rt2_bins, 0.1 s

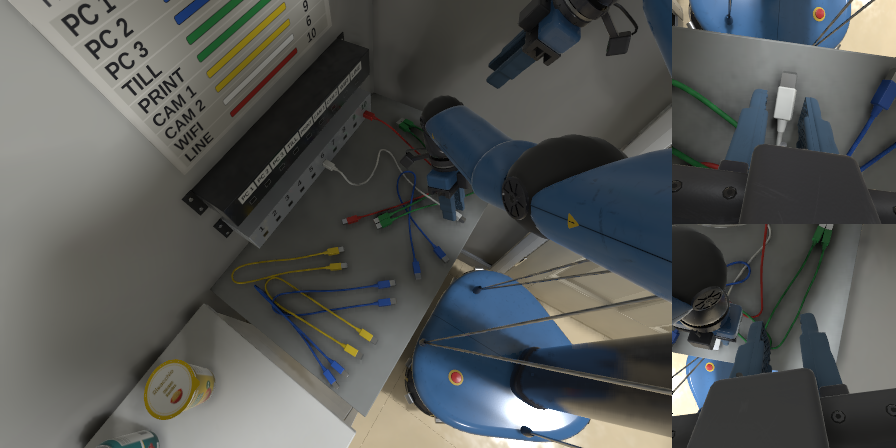R 384 -259 1056, 46 15 -87, 31 -95 0, 28. L 341 -107 821, -41 21 -89, 9 98 19, 28. Base. Camera 308 269 1464, 34 -29 -90, -81 -57 -13

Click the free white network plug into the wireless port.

0 128 128 128 128 128 128 180 128 128 128 128 128 128 179 128 128 128
